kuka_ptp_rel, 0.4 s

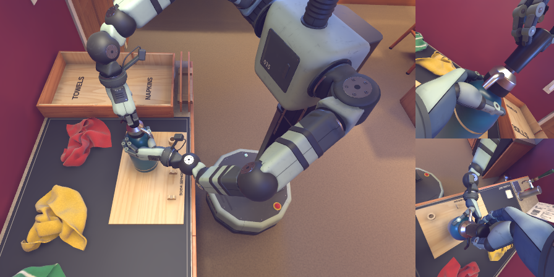R joints 131 -4 13 70 -15 -57 -62, 555 -70 1117, -4 -37 -93, 5 93 -37, 29, tips 14 19 104, 20 60 105, 5 60 106, -8 34 50. L joints 76 16 43 80 -52 21 -6, 554 -73 992, 12 -99 -3, -99 -12 3, 66, tips 16 0 106, 19 -73 106, 5 -85 106, -8 -89 102. Torso joints 825. Base. Camera 582 439 1701, -28 -48 -83, -91 42 6

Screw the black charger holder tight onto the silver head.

R: PTP_REL {A1 4.65, A2 0.38, A3 4.86, A4 8.60, A5 19.68, A6 12.20, A7 36.00}
R: GRIP(13.6)
R: SET_thumb({thumb_x -1.4, thumb_y 1.1, thumb_z 0.0})
R: SET_ring({ring_x 0.0, ring_y 1.0, ring_z -1.6})
L: GRIP(51.4)
